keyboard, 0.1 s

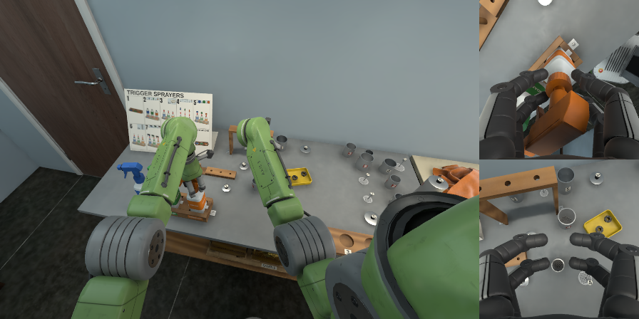R 95 605 592, 22 82 53, 92 0 -38, 25, tips 18 -21 131, 18 21 131, -18 21 131, -18 -21 131. L -162 635 444, 0 100 0, 52 0 -85, 30, tips 19 23 147, 18 -23 147, -18 -22 146, -18 23 146. Base. Head -22 48. Camera 806, 0 74 67, 100 0 0

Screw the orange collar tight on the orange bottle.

L> w1 e1 x10 thumb 0 -3 0 index 0 2 0 middle 0 2 0 ring 0 -3 0
